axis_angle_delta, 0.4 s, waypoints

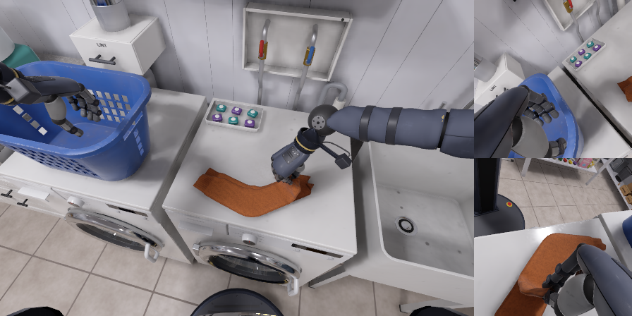R 470 -155 175, 9 -19 -98, -40 89 -21, 0, tips 15 33 122, 21 45 124, 5 44 124, -12 47 121, -28 49 109. L 479 331 407, 0 0 -100, -94 34 0, 32, tips 15 -23 124, 21 -70 125, 4 -70 125, -12 -71 122, -27 -73 109. Base. Head 0 54. Camera 123 0 766, 59 0 -81, 0 -100 0

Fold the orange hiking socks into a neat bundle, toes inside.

right position: -2.0 5.8 -1.1; rotation: -0.92 -0.39 0.00 13.3; thumb: 0.3 2.5 -1.0; index: -0.3 -1.4 -0.7; middle: 0.0 -0.6 -0.4; ring: 0.0 0.0 0.0; little: 0.0 0.0 0.0
left position: 0.0 0.0 0.0; gripper: 3.2; thumb: 0.0 0.0 0.0; little: 0.0 0.0 0.0
base: 0.0 0.0 0.0
